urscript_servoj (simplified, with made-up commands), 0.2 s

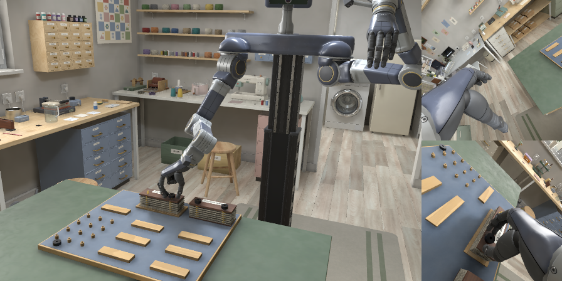R joints 26 37 -56 69 -6 -103 105, 524 -274 915, 0 0 -100, 9 -100 0, 31, tips 14 24 124, 24 70 126, 6 70 125, -10 40 60, -22 40 54. L joints 60 100 -32 91 80 -115 26, 444 324 1411, 0 0 -100, -100 0 0, 96, tips 15 12 123, 21 -106 124, 4 -106 125, -13 -107 122, -28 -104 102. Torso joints 717. Base. Camera 1597 274 1482, -90 -34 -29, -36 93 3
right: servoj([0.4478, 0.6476, -0.9704, 1.2103, -0.0977, -1.8023, 1.8295])
right: rq_move(173)
right: set_thumb([0.014, 0.024, 0.124])
right: set_index([0.024, 0.070, 0.126])
right: set_middle([0.006, 0.070, 0.125])
right: set_ring([-0.010, 0.040, 0.060])
right: set_little([-0.022, 0.040, 0.054])
left: servoj([1.0537, 1.7387, -0.5672, 1.5830, 1.3999, -2.0112, 0.4576])
left: rq_move(0)
left: set_thumb([0.015, 0.012, 0.123])
left: set_index([0.021, -0.106, 0.124])
left: set_middle([0.004, -0.106, 0.125])
left: set_ring([-0.013, -0.107, 0.122])
left: set_little([-0.028, -0.104, 0.102])
set_torso([0.717])
set_base([0.000, 0.000, 0.0000])

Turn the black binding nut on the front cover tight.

right: servoj([0.6893, 0.5579, -1.1545, 1.4083, -0.1345, -1.5843, 1.4665])
right: set_thumb([0.015, 0.024, 0.124])
right: set_index([0.023, 0.070, 0.126])
right: set_ring([-0.010, 0.040, 0.062])
right: set_little([-0.021, 0.039, 0.058])
left: servoj([1.0546, 1.7366, -0.5674, 1.5863, 1.3995, -2.0109, 0.4586])
set_torso([0.718])
set_base([0.000, 0.000, -0.0002])
